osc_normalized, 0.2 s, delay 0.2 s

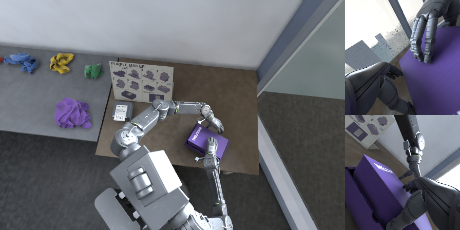R 447 -13 99, 19 14 -97, 78 58 23, 81, tips 13 -9 103, 18 89 104, 3 90 105, -10 90 102, -24 87 86. L 555 38 70, -11 -19 -98, -36 92 -13, 78, tips 13 7 103, 17 -80 106, 3 -88 105, -10 -88 102, -23 -87 86. Base. Camera 106 -76 1374, 23 27 -94, 76 -65 -1

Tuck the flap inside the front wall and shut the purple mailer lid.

[-0.034, -0.010, -0.013, -0.029, 0.034, -0.003, -0.78, 0.000, 0.000, 0.000, 0.000, 0.000, 0.000, 0.000, 0.000, 0.000, 0.000, 0.000, 0.000, 0.000, 0.000, 0.000, 0.000, 0.000, 0.000, 0.000, 0.000, 0.000, -0.91, -0.013, -0.001, -0.001, 0.000, 0.000, 0.000, 0.000, 0.000, 0.000, 0.000, 0.000, 0.000, 0.000, 0.000, 0.000, 0.000, 0.000, 0.000]
